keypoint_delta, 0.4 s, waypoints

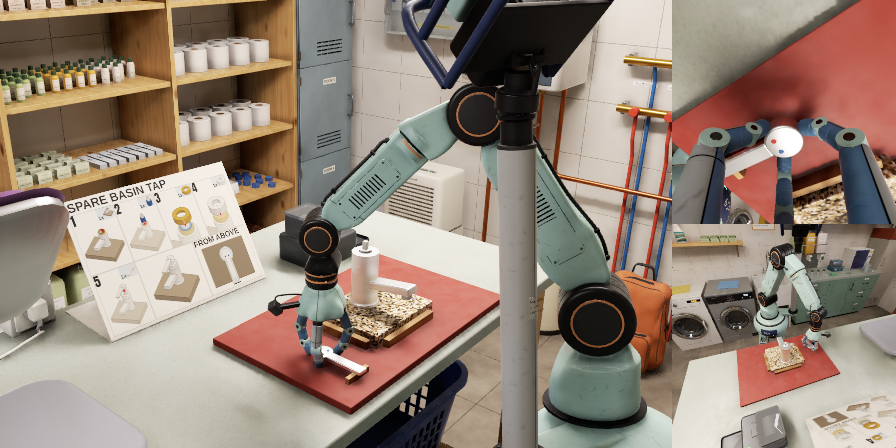R -21 737 1193, 1 100 1, 17 -1 99, 37, tips 0 -26 146, 23 13 146, -24 14 146. Base. Camera 773, 0 37 93, 100 -1 0

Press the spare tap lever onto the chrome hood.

R503453510504500512499500483t500525488i472484483m530483482 B500500500
